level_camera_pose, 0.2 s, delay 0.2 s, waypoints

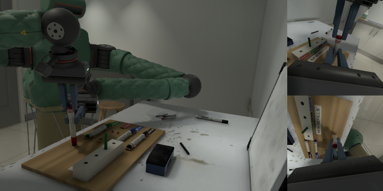R -198 167 595, 0 97 26, -100 0 1, 14. L -198 217 614, 3 25 -97, -100 0 -3, 15. Base. Camera 320, 1 22 98, 100 -5 0
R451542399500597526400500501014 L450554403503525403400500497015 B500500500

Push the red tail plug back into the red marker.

R451541398499597525400499500005 L451554403503524403400500497000
